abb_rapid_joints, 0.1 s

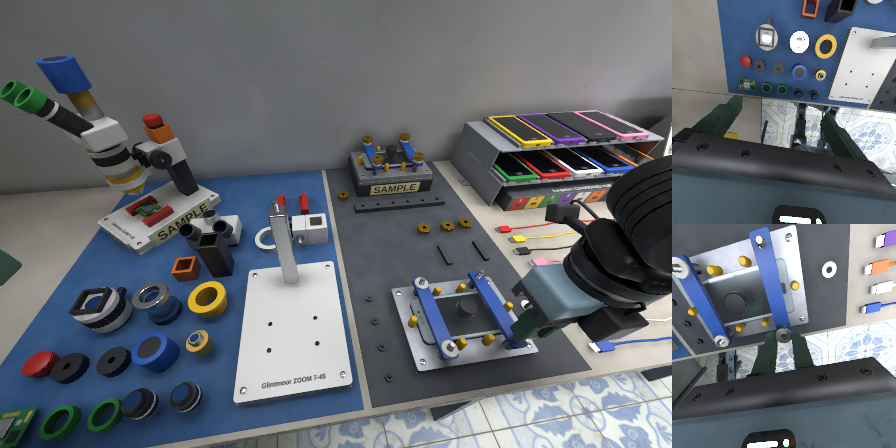R joints 135 68 -93 140 -81 91 -115, 354 -268 76, 0 1 -100, 11 -99 -1, 21. L joints 159 67 -83 126 127 -113 68, 335 300 264, 1 1 -100, 0 -100 -1, 110. Torso joints 317. Base. Camera 223 -2 412, 71 -2 -71, -3 -100 0
T_ROB_R: MoveAbsJ [134.8,68.3,-93.4,139.6,-81.3,91.3,-115.1], vmax, fine, tool0;
T_ROB_R: g_MoveTo 20.7;
T_ROB_L: MoveAbsJ [159.0,66.6,-82.8,125.8,126.6,-112.5,67.6], vmax, fine, tool0;
T_ROB_L: g_MoveTo 110.0;
Set_torso [317.0];
Set_base [0.0,0.0,0.0];

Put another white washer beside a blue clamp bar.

T_ROB_R: MoveAbsJ [134.2,68.2,-93.7,139.7,-82.1,90.9,-115.0], vmax, fine, tool0;
T_ROB_R: g_MoveTo 10.9;
